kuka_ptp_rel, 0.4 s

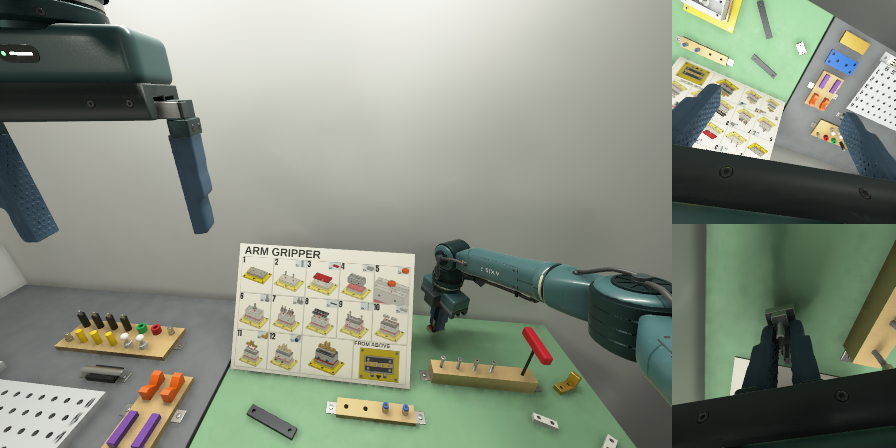R joints 79 34 -99 51 -87 72 93, 592 -324 66, 0 0 -100, -97 -25 0, 12. L joints 127 36 -76 101 -50 115 -102, 325 136 511, 0 0 -100, 0 100 0, 110. Torso joints 490. Base. Head -6 26. Camera 121 -10 599, 89 -10 -44, -11 -99 0

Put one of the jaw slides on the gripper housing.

R: PTP_REL {A1 4.66, A2 2.31, A3 0.83, A4 4.34, A5 0.20, A6 4.79, A7 1.78}
R: GRIP(0.0)
L: PTP_REL {A1 -0.01, A2 -0.04, A3 -0.01, A4 -0.05, A5 -0.02, A6 0.01, A7 -0.01}
